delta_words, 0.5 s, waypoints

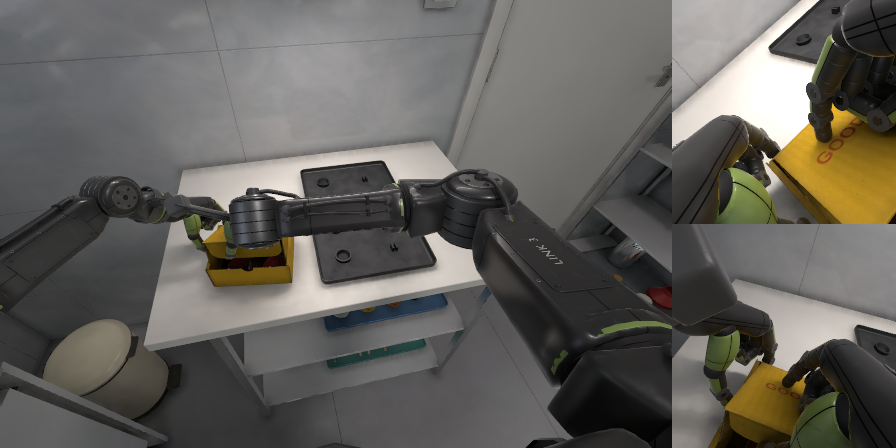R -205 456 394, -41 91 4, -5 -7 100, 36, tips 15 12 124, 15 83 125, 7 44 74, -10 40 66, -21 39 60. L -261 503 440, 26 96 -10, -32 -2 -95, 37, tips 14 -11 124, 15 -82 126, 6 -43 74, -9 -40 66, -22 -39 59. Base. Head -13 46. Camera 1370, 0 72 69, 100 0 0

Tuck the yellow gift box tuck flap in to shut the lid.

R down 9 near 5 tipaway 3 close 2t500501500i500499500m500500500r500499500l500500500 L right 0 close 1t500501500i500501499m500500500r500500500l501500501 B500500500
